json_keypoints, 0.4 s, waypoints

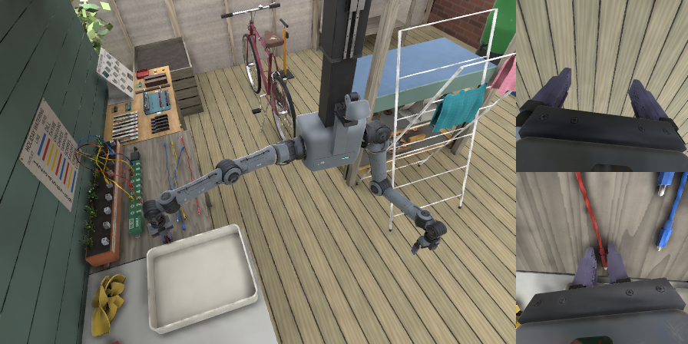R 310 -893 814, 5 -2 -100, -33 94 -3, 21. L 494 392 442, 0 0 -100, 0 100 0, 94. Base. Camera 1086 -519 1976, -67 7 -74, 20 98 -9
{"right": {"points": [304.4, -890.7, 934.1, 317.3, -912.2, 814.9, 303.5, -873.1, 813.5]}, "left": {"points": [494.1, 391.9, 561.9, 494.1, 449.0, 441.9, 494.1, 335.0, 441.9]}, "base": [0.0, 0.0, 0.000]}

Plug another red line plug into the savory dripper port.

{"right": {"points": [304.6, -890.7, 934.1, 314.0, -902.4, 814.6, 307.1, -883.0, 813.9]}, "left": {"points": [494.4, 391.9, 561.8, 494.4, 448.9, 441.8, 494.4, 334.9, 441.8]}, "base": [-0.1, 0.0, 0.000]}
